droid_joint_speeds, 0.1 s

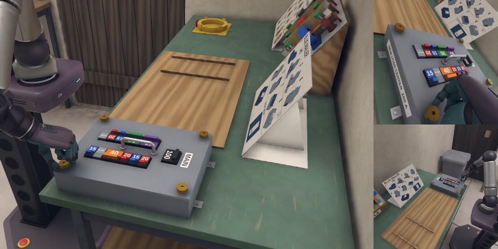R joints 52 37 -14 91 48 72 -128, 365 -345 88, 1 0 -100, 77 64 1, 16, tips 17 26 124, 15 69 125, 6 45 69, -10 42 62, -22 41 55. Torso joints 671. Base. Camera 844 -919 672, -21 80 -56, 96 26 1

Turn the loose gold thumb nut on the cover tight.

[0.00, 0.00, 0.00, 0.00, 0.00, 0.00, 0.00, 0.87, -0.062, 0.032, 0.000, 0.051, -0.038, 0.000, 0.000, 0.000, 0.000, 0.000, 0.000, 0.000, 0.000, 0.000, 0.000, 0.000, 0.000, 0.000, 0.00]
